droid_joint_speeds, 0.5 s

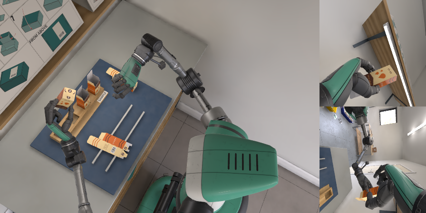R joints 90 40 -30 87 112 -85 -74, 527 -126 1265, 58 45 -68, -43 88 22, 30, tips 16 16 112, 15 79 114, 6 44 74, -10 40 66, -21 39 59. L joints 107 31 -110 83 -66 -51 -110, 667 -1 1221, 20 -88 44, -85 -38 -37, 38, tips 15 -20 125, 24 -72 125, 6 -73 125, -10 -43 56, -22 -42 51. Torso joints 221. Base. Camera 273 420 2336, 6 -47 -88, -90 -41 16

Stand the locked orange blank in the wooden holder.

[-0.04, 0.14, -0.05, 0.00, -0.02, -0.09, 0.27, 0.70, 0.001, 0.000, -0.009, 0.001, -0.004, -0.012, -0.001, 0.000, 0.000, 0.000, 0.000, 0.001, -0.001, 0.000, 0.001, -0.10, 0.04, 0.21, 0.06, 0.69, 0.24, 0.39, 0.77, 0.000, 0.000, 0.000, 0.000, 0.000, 0.000, 0.000, 0.000, 0.000, 0.000, 0.000, 0.000, 0.000, 0.000, 0.000, 0.000, 0.000, 0.000, 0.000]
